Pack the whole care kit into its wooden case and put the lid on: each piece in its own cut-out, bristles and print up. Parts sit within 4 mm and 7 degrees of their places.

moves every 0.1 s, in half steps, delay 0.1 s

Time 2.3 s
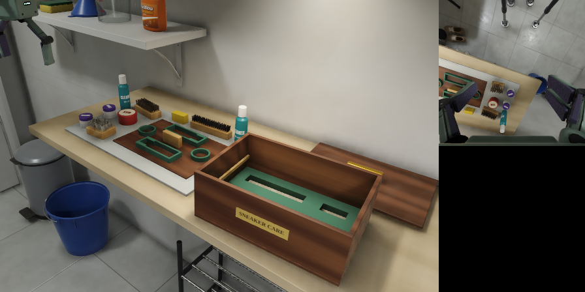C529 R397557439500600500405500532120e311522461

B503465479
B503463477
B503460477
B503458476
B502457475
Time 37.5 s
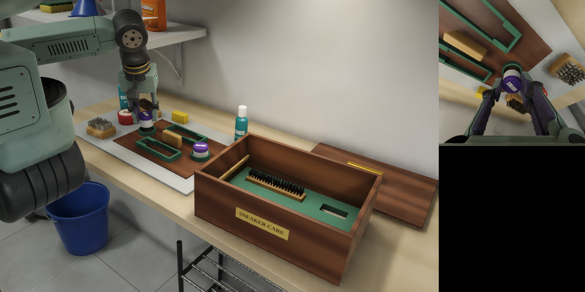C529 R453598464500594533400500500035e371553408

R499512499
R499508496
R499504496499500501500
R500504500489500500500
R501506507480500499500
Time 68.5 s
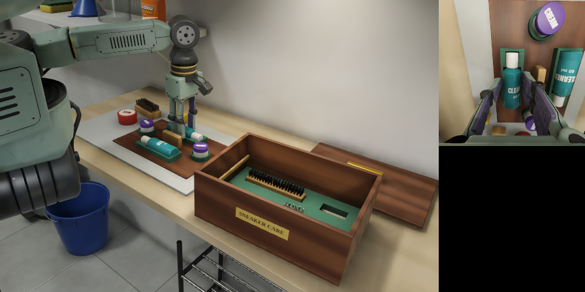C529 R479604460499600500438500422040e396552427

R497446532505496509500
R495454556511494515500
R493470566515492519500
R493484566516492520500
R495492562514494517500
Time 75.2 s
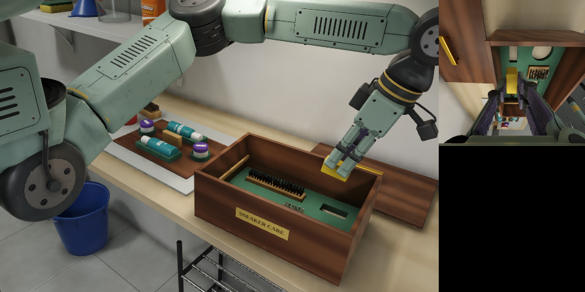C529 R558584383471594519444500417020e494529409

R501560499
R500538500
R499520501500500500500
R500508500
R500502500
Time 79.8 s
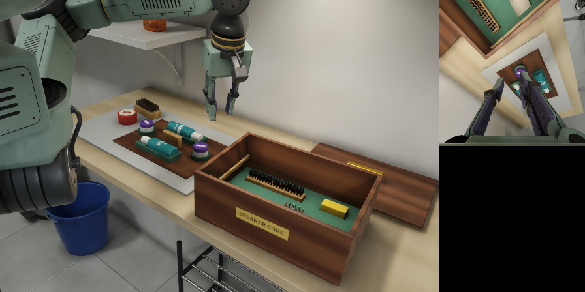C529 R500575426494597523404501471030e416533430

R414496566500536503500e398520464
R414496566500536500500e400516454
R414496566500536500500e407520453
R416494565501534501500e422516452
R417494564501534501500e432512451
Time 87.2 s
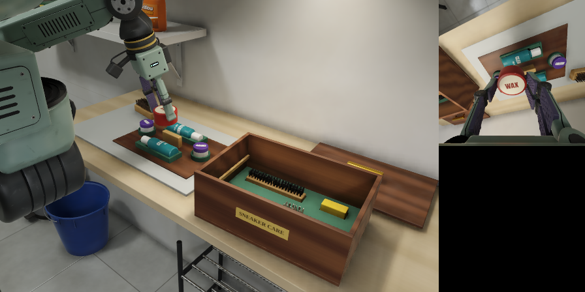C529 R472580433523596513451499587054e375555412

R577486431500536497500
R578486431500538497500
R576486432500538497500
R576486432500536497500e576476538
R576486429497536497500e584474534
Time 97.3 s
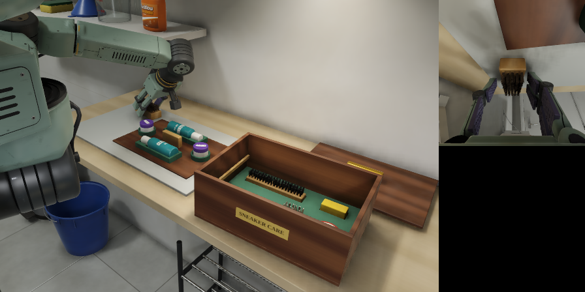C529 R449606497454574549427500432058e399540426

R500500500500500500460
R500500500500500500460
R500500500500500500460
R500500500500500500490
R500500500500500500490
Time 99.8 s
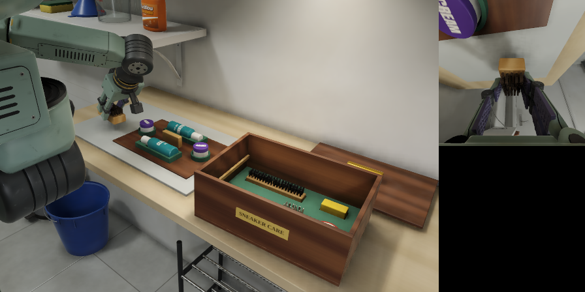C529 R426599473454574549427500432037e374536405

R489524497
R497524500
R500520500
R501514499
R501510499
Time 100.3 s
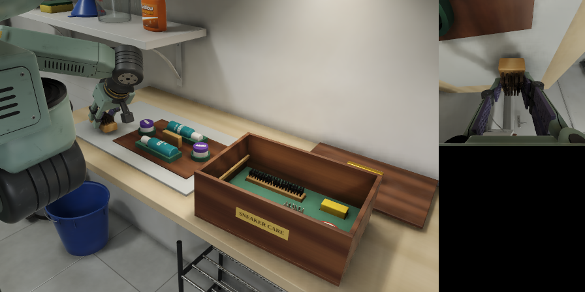C529 R422604471454574549427500431037e371539403

hold
hold
hold
R499500501500500500510
R499500501500500500509
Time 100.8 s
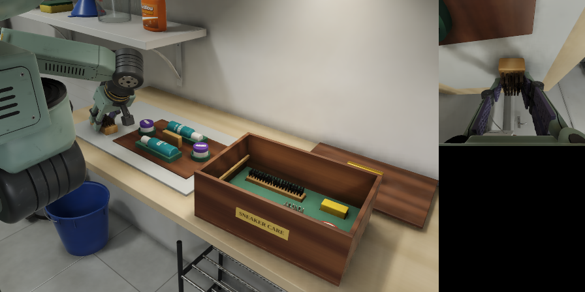C529 R422606471454574549427500431037e371540403

R500500500
hold
hold
hold
R506480495496500496512
R510460490490500490500
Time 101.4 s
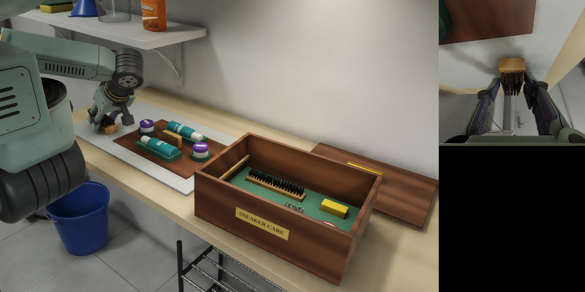C529 R422606471454574549427500431046e371540403

R503462494475500476500
R497474503460500463500
R496480507455500457500e479536489
R496480507456500459500e489540502
R494482505460500463500
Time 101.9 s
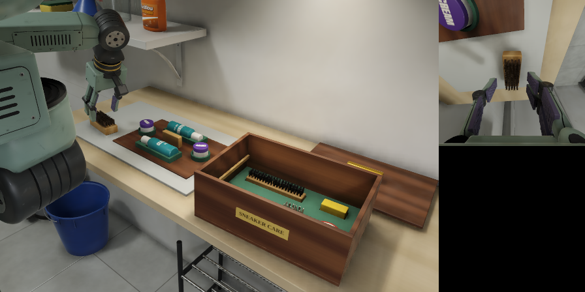C529 R423597470476593526427500431058e367542399

R494484505469500469500
R493488507479500481500
R493492507488500490500
R497496506
R497498503
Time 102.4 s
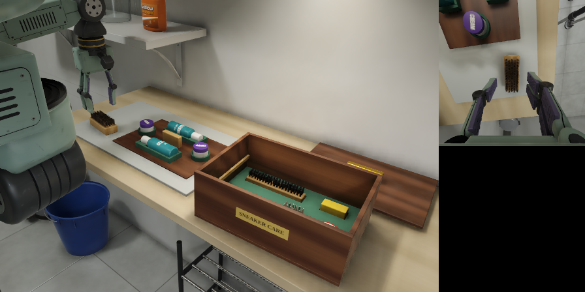C529 R421593472500600500427500431058e367548401

hold
hold
R500522500
R500542500
R500548500
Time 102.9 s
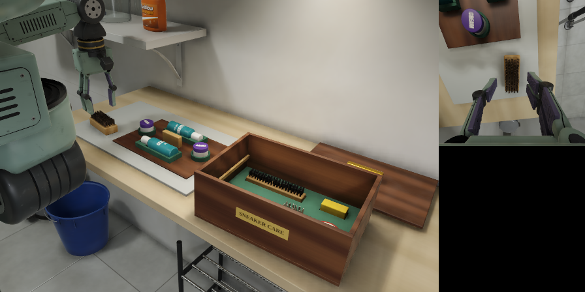C529 R421596472500600500427500431058e367548401

R500542500
R499534499
R499526499
R500512500
hold
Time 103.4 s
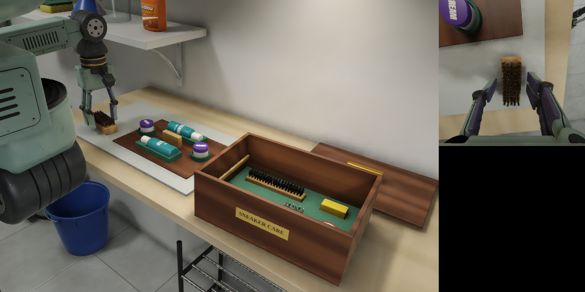C529 R420605472500600500427500431058e365554401

hold
R500500500500500500460
R500500500500500500460
R500500500500500500460
R500500500500500500460
R500500500500500500460
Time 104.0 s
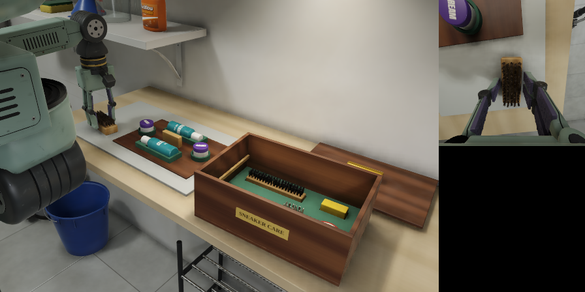C529 R421605472500600500427500431041e365554401

R500500500500500500462
hold
hold
hold
hold
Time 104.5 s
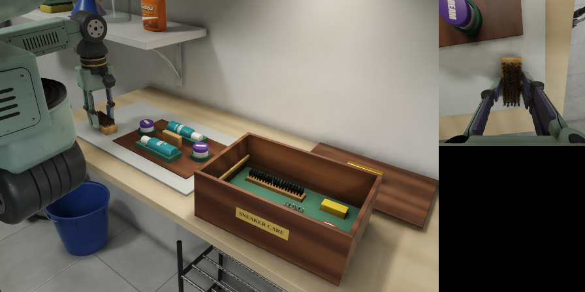C529 R421605472500600500427500431037e365554401

R500488500
R500466500
R500452500
R500454500
R500472500
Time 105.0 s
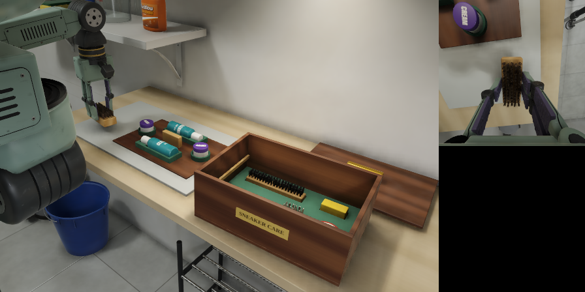C529 R421598472500600500427500431037e366551401

R501488501
hold
R500500500
hold
R510492488
R531482471
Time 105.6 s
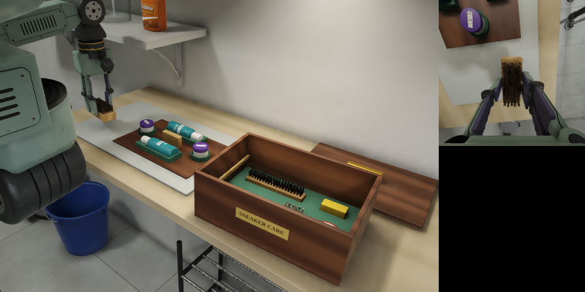C529 R421595472500600500427500431037e366549401

R551474452500498500500
R567472437
R576474429499496499500
R579476429
R580478428496496498500
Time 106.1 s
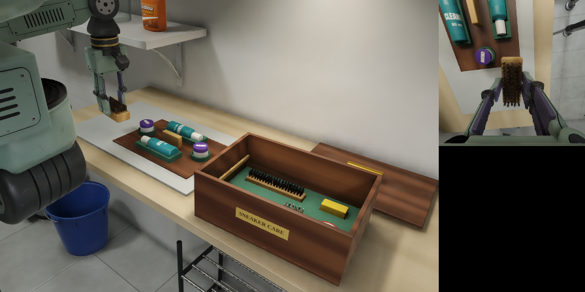C529 R435589459500600501429501430037e367544401

R579478426496494498500
R578478428497494497500
R580476428499494499500
R579476429499494499500
R579478429497492497500
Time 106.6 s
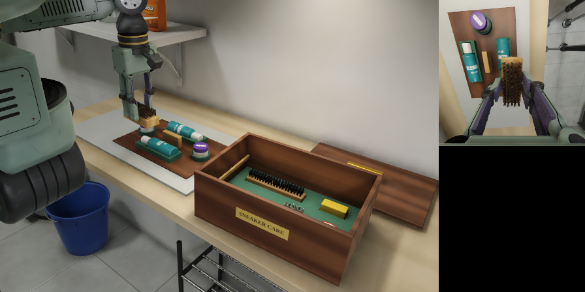C529 R457583439500600500432500426037e374536405

R578478428497492497500e547478533
R580476428497494497500e555486542
R579478429497494497500e562484540
R580478428497494497500e572494548
R578476428499494499500e578492545
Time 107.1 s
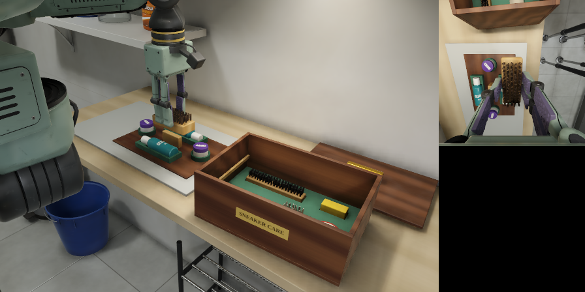C529 R479577419502600499438500422037e388529414

R580476428499494499500e589494546
R580480428499494499500e599502547
R578486428499494499500e602500539
R576500429497496497500e602504531
R576520432497496497500e602510525
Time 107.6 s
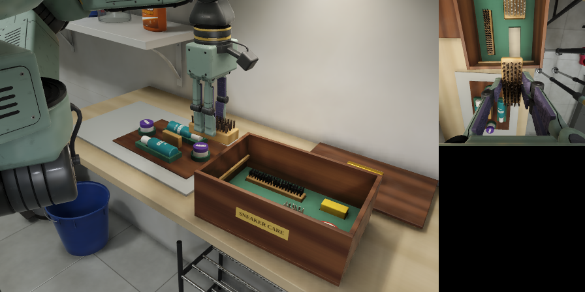C529 R500571399502600498442500418037e414527427

R563548444e586520521
R538578465e560550526
R518588484500500497500e533564527
R506586495
R500566500
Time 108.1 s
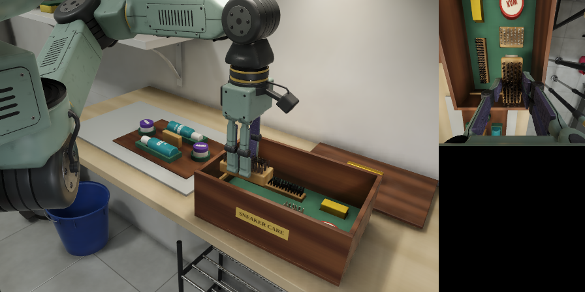C529 R514587387503600498444500417037e435536434

R499546501
R499528501
R500512500
R500504500
hold
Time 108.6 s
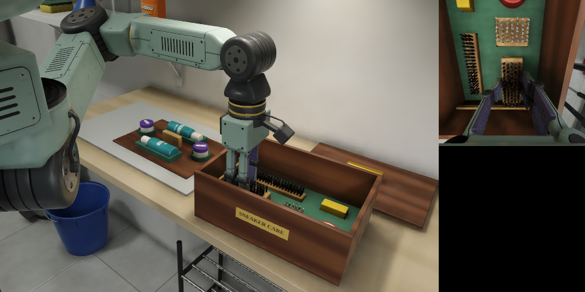C529 R514598387504600498444500417037e435542435

hold
hold
R499506499
R499512499
R500514500
R501514501
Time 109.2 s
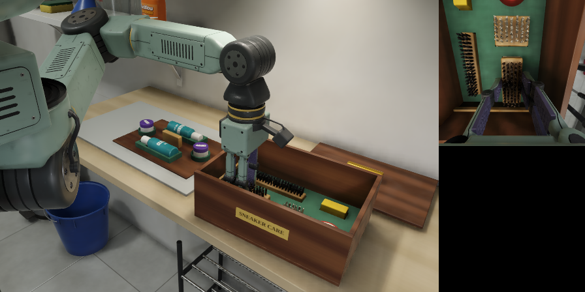C529 R514600387504600498444500417037e435542435

R499508501
R497502503
R499504501504500504500
R501508499505500509500
R503514497504500507500
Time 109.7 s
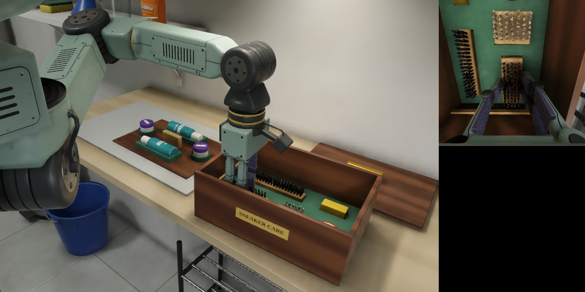C529 R514602387502600499444500417037e435543435

R501516499
R500510500
R500504500
hold
hold
R500500500500500500510
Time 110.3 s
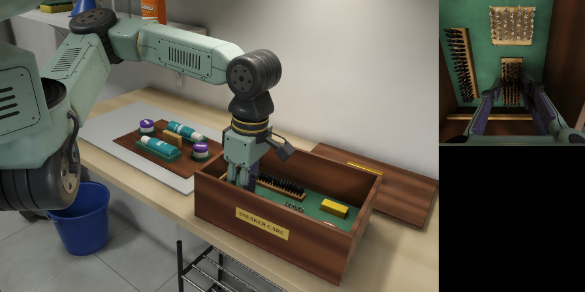C529 R514605387500600500444500417037e439542435

R500500500500500500509
hold
hold
hold
hold
R500470500
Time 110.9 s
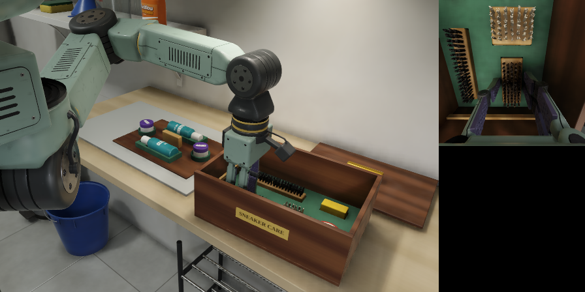C529 R514605387500600500444500417046e439542435

R500438500
R497414503
R494404508
R481414529
R466432554
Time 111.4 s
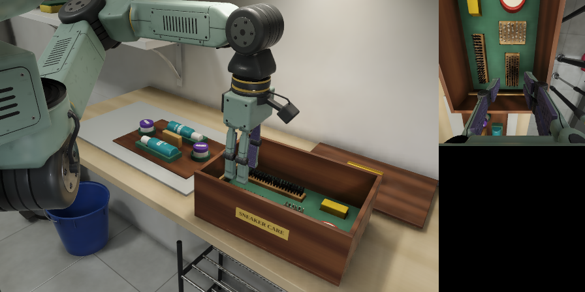C529 R513585388500600500444500417046e436535433

R452464572500502500500
R445490584
R442510587501504501500e415524491
R443520586501504501500e416512483
R443524583501504501500e421514480
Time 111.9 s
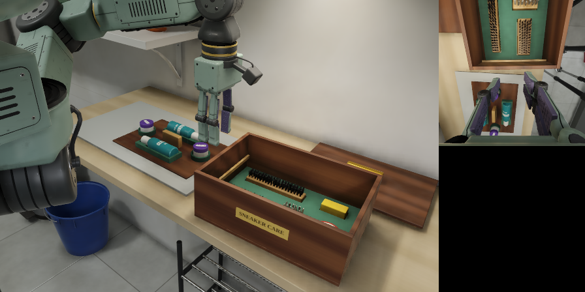C529 R499580409500600500442500419046e416538432

R443526583500504500500e425502472
R443526586500504500500e430508472
R442524587501504501500e443522480
R445526581501504501500e453522481
R446528580e454502474
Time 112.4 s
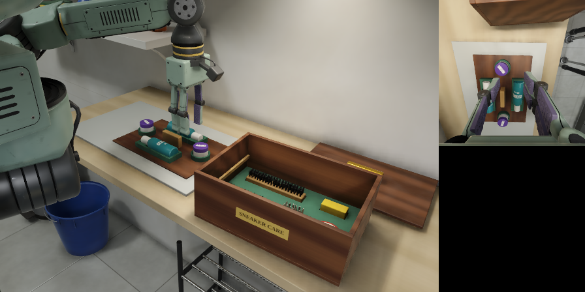C529 R483587432500600500439500421046e396542425

R451524570500502500500e464494476
R460522559
R473520541
R483516526
R491510514
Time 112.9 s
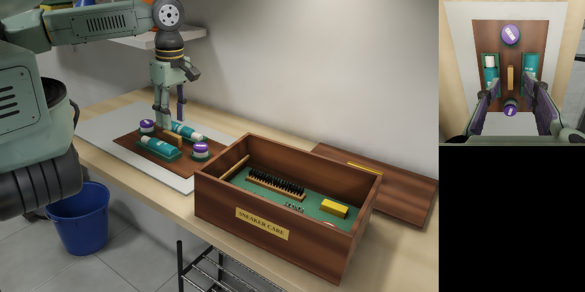C529 R472593448500600499438500422046e388545421

hold
hold
hold
R500512500501500501484
R500524500
R503532500
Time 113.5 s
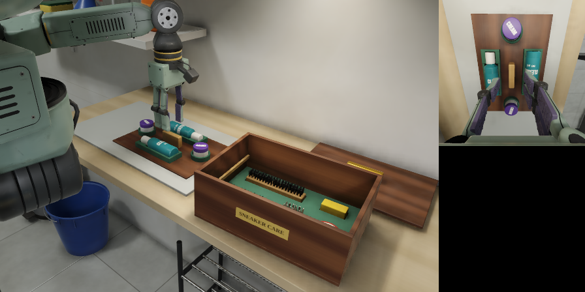C529 R472595449500600500438500422046e387546420

R503534500
R500532500
R499530499
R500526500
R500518500
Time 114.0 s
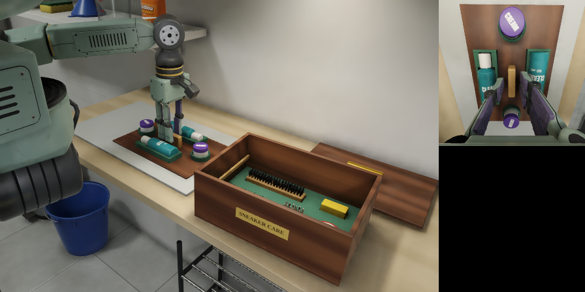C529 R472603449499600500438500422030e387550421

R500510500
hold
hold
R500500500500500500470
hold
hold
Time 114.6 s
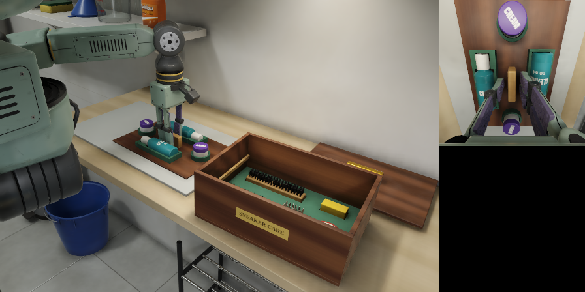C529 R472606449500600500438500422030e386551421

hold
hold
hold
hold
hold
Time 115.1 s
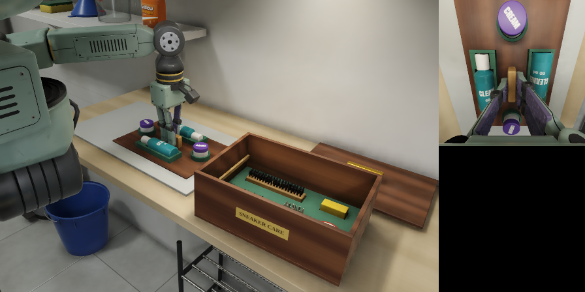C529 R472606449500600500438500422014e386551421

R500496500
R500476500
R500454500
R500452500
R500458500
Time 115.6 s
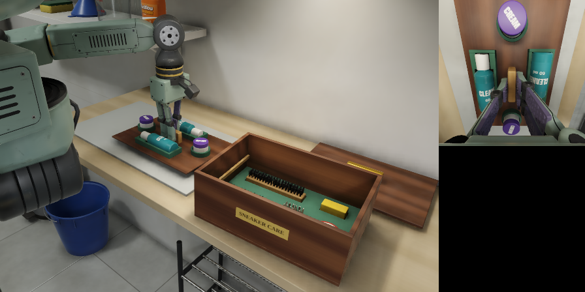C529 R472601449500600500438500422014e387549421

R500474500
hold
hold
hold
R504470496
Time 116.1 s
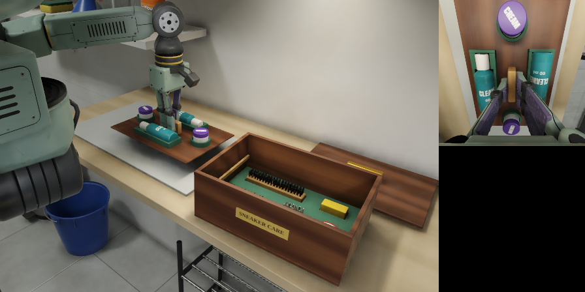C529 R472596449500600500438500422014e387546421

R509440489
R522424474
R540428458
R553440442500498500500
R560456433501498499500
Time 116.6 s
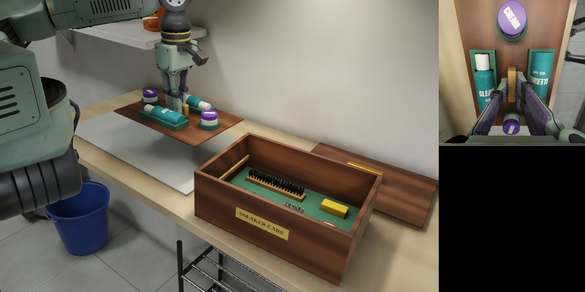C529 R479580442500600500438500422014e391538421

R563472430501498499500
R569478427500498500500
R568482426500496500500
R568484426501496499500e569484518
R566486427501498499500e574498524
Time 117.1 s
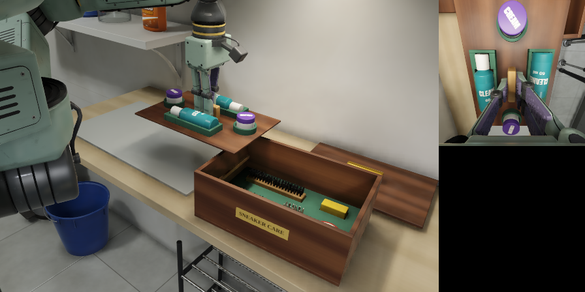C529 R497574423499600502440501420014e406528424

R568486426500498500500e581492520
R568486426500496500500e588500519
R566486427e592496510
R568486429501498499500e588484500
R568488426501498499500e596498501
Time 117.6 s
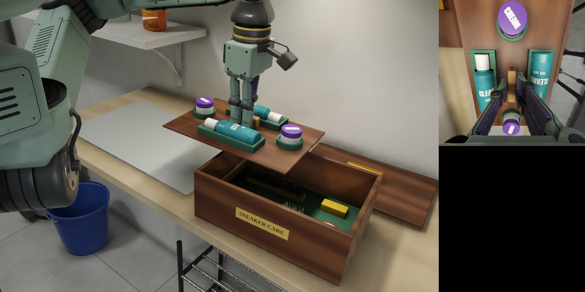C529 R516570402499600503443502418014e430527429

R566494427501498499500e596504498
R565502432e588496489
R552514444e578516496
R535526459e559532502
R519532479
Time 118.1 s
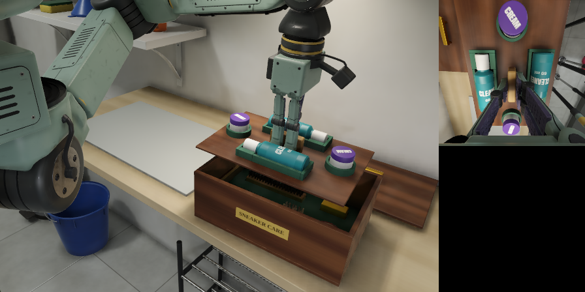C529 R532572384499600504444503417014e455527428

R506526495
R500514500
R499504501
hold
hold
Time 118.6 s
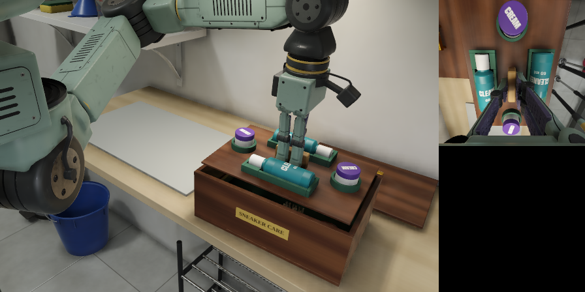C529 R534577383500600504444503417014e459531429

hold
R499506499
R499512499
R500514500
R500510500
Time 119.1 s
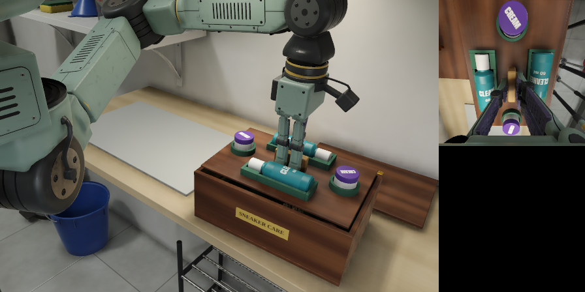C529 R534579383500600504444503417014e459531429

R499504496
R500500494
R500504497496500501500
R500508500493500501500
R500506500
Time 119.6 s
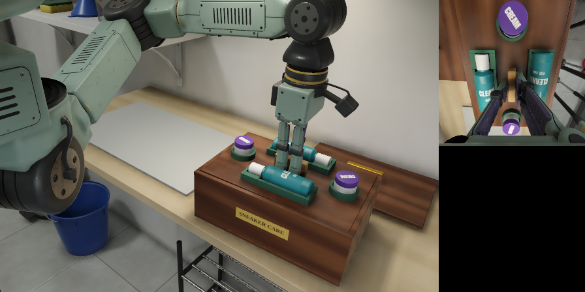C529 R534582382499600502444501417014e459533429

hold
hold
R500504500
R499512501
R499522501
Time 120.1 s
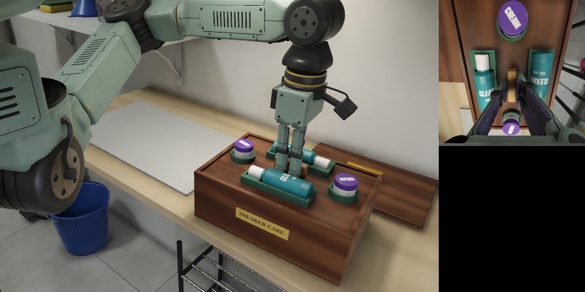C529 R534583382499600501444500417014e459534430

R499528501
R500532500
R500532500
R500526500
R500518500
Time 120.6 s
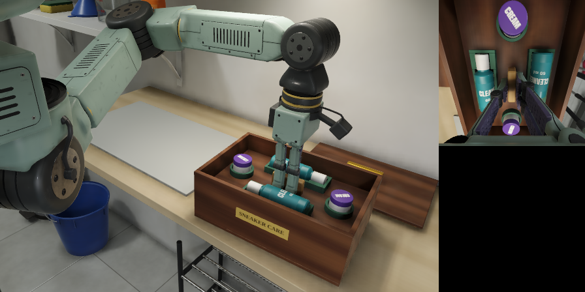C529 R534592383499600500444500417014e459538431

hold
R500500500
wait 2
R500502500500500500510
R500502500500500500508
hold
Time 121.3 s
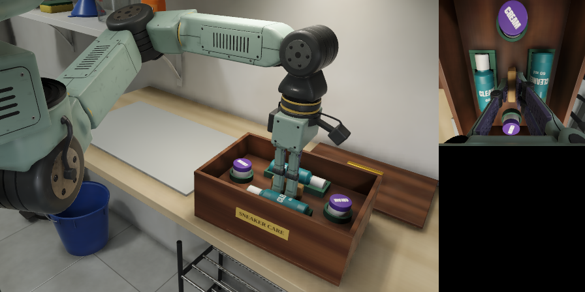C529 R534594383499600500444500417015e459539432

hold
hold
hold
R501468501
R507438504
R528428518
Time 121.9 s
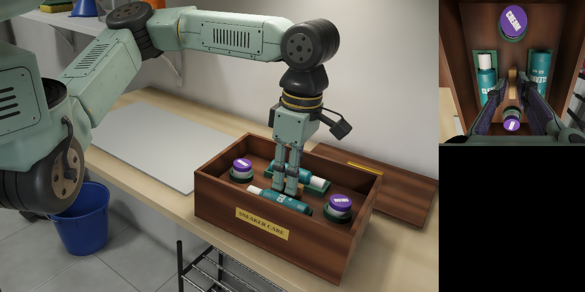C529 R534590383500600500444500417022e459538432

R551436532
R570460546
R583484554500502500500
R587504555
R586518557501502499500
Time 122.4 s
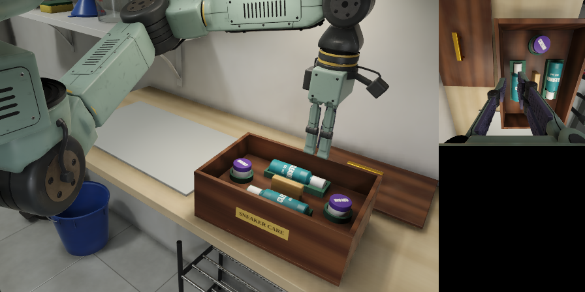C529 R551578394499600499443499418022e467534427

R586524557
R587524558501504499500
R587528556
R579534550
R569538545
